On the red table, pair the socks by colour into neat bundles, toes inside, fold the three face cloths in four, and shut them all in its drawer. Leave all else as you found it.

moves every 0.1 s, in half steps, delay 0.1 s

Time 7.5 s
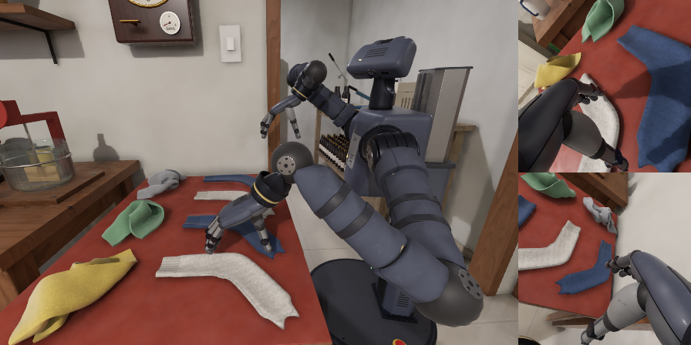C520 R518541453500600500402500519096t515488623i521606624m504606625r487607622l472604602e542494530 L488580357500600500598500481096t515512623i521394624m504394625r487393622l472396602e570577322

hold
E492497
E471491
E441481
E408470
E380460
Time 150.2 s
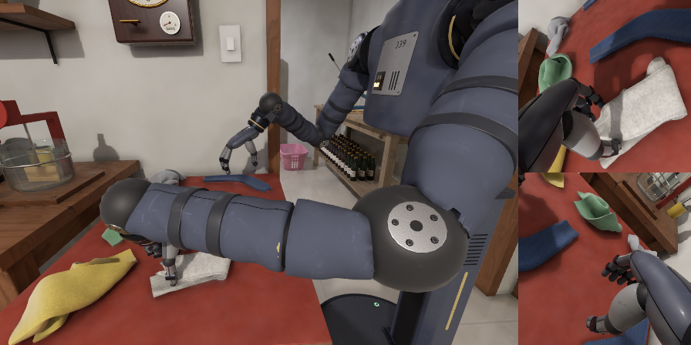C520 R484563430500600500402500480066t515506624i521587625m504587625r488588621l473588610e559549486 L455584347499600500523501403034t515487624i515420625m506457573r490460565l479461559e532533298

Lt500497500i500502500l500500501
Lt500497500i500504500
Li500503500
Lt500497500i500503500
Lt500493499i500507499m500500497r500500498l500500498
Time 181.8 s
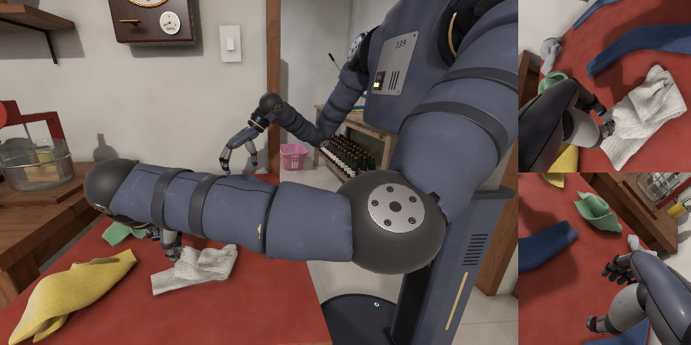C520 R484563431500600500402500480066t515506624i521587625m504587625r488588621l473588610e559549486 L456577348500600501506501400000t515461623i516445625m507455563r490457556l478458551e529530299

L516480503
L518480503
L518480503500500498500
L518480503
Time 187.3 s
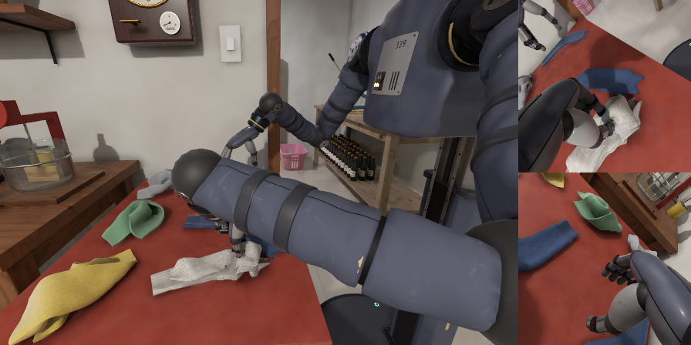C520 R484563430500600500402500480066t515506624i521587625m504587625r488588621l473588610e559549486 L488576348500600500485500401000t516461623i516445625m507455563r490457556l478458551e547534284

L482514501
L482512503
L480512503
L478510503
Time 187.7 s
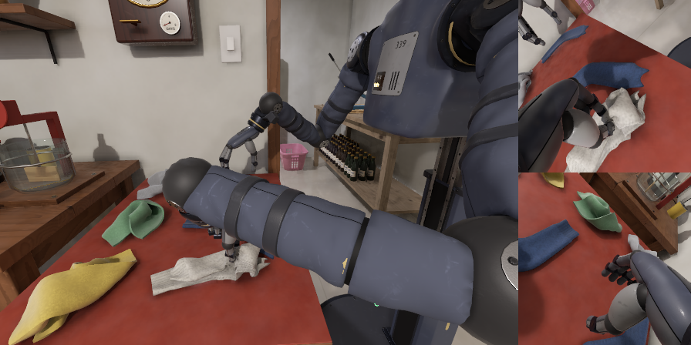C520 R484563430500600500402500480066t515506624i521587625m504587625r488588621l473588610e559549486 L484579349500600500485500401000t516461623i516445625m507455563r490457556l478458551e544535286

L478508501
L480506501
L486504501
L492502502
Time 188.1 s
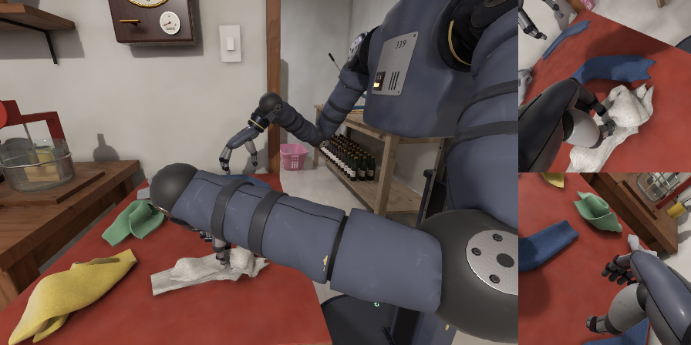C520 R484563430500600500402500480066t515506624i521587625m504587625r488588621l473588610e559549486 L480581349500600500485500401000t516461623i516445625m507455563r490457556l478458551e541535289

hold
L498500500
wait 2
L500504500
L500508500
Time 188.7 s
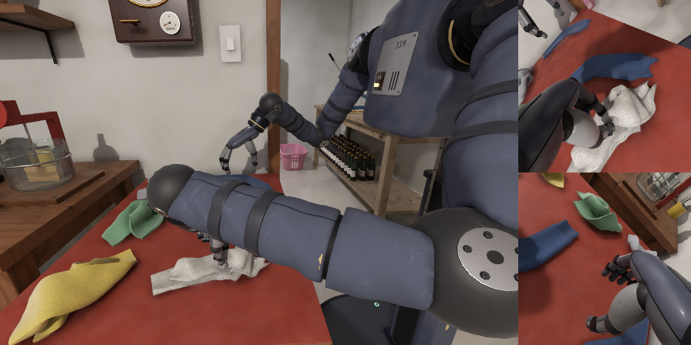C520 R484563430500600500402500480066t515506624i521587625m504587625r488588621l473588610e559549486 L479581349500600500485500401000t516461623i516445625m507455563r490457556l478458551e541535290

L500510500
L498508500
hold
L500502500
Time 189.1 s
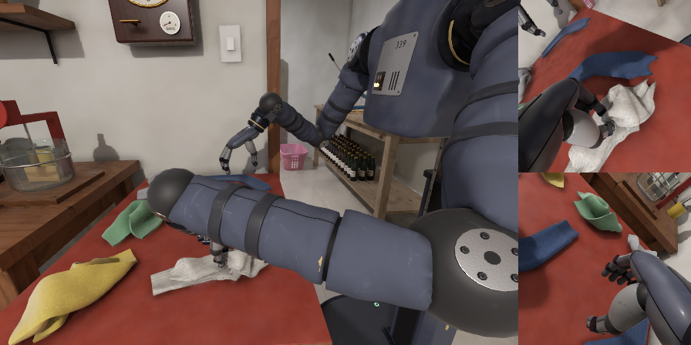C520 R484563430500600500402500480066t515506624i521587625m504587625r488588621l473588610e559549486 L479583349500600500485500401000t516461623i516445625m507455563r490457556l478458551e541535290

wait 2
Lt501490497i502510496
Lt500492498i501508497
Li501507497
Lt500496498i501505498m500500502r500501502l500501501
Lt500501500i500499500m500501507r500502506l501502505
Lt499506501i499496501r500503507l501503506
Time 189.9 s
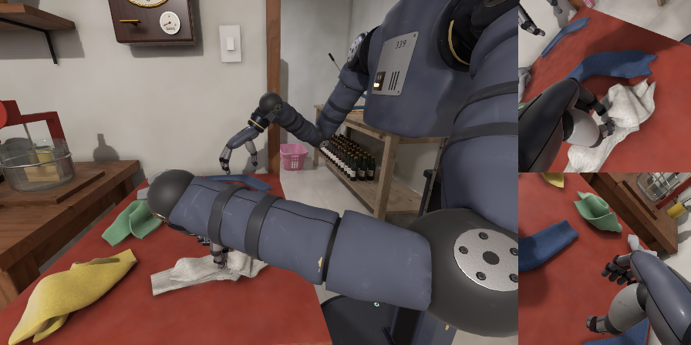C520 R484563430500600500402500480066t515506624i521587625m504587625r488588621l473588610e559549486 L479583349500600500485500401000t516461623i516444625m507456565r490459558l478459552e541535290

Lt499508501i499493501m500501509r500501507l501502506
Lt500508501i499493501l500501504
Lt500505500i499496500r500499503l500500502
Lt500502500i500499500r500500502l500500502
